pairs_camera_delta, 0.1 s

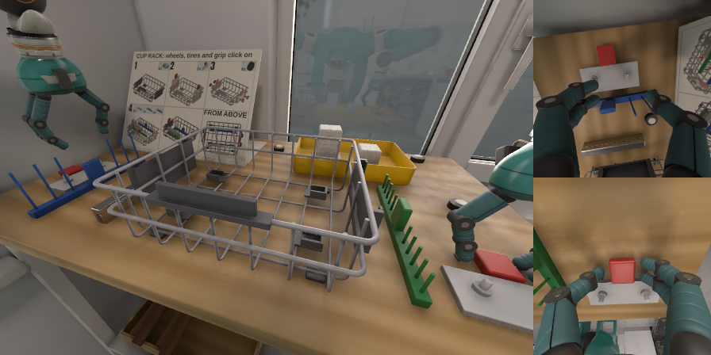R 296 103 250, -3 92 40, 95 16 -28, 50, tips 0 -34 146, 12 33 147, -12 33 147. L -404 -95 427, -13 79 60, 46 -49 74, 65, tips 0 42 145, 12 -40 146, -12 -40 146. Base. Head 16 30. Camera 233, 0 -86 -50

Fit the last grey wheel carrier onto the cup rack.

R: position x=+0 y=+3 z=+2 rotation rx=-0.1 ry=-0.4 rz=+0.5 grip=-1 thumb thumb_x=+0 thumb_y=+0 thumb_z=+1 index index_x=+0 index_y=-1 index_z=+0 middle middle_x=+0 middle_y=+0 middle_z=+0 | L: position x=-45 y=+31 z=+16 rotation rx=-1.5 ry=-6.7 rz=-3.3 grip=+1 thumb thumb_x=+0 thumb_y=+0 thumb_z=+0 index index_x=+0 index_y=+0 index_z=+0 middle middle_x=+0 middle_y=+0 middle_z=+0 | base forward=+0 left=+0 turn_left=+0.0
